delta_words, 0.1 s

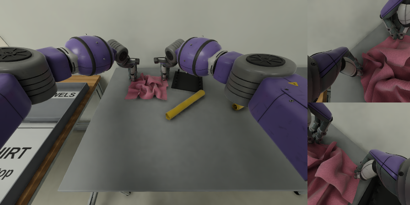R 59 367 565, -1 100 2, -15 -2 99, 0, tips 15 37 126, 22 50 126, 4 49 126, -13 47 122. L -116 367 557, 0 100 2, -17 2 -99, 0, tips 15 -39 126, 22 -51 126, 4 -50 126, -13 -47 122. Base. Head 0 46. Camera 1243, 0 72 70, 100 0 0

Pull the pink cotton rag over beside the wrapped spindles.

R down 3 tipaway 0t501514496i499492498m500497499r500500500 L down 3 tipaway 0t501486495i498509497m500505498r500499500 B500500500 E500499
